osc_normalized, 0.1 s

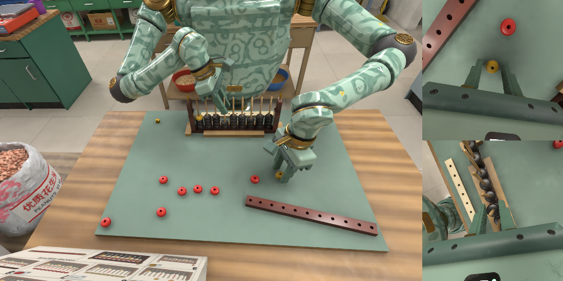R 342 -29 117, 7 41 -91, 99 -17 0, 23. L 527 129 36, 6 -17 -98, -94 -34 0, 36. Base. Camera 902 6 563, -68 -11 -73, -8 99 -8

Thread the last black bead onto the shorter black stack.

[-0.001, -0.001, -0.016, 0.002, 0.005, 0.003, 0.34, -0.001, -0.001, -0.008, -0.001, 0.005, 0.000, 1.00, 0.000, 0.000, 0.000]
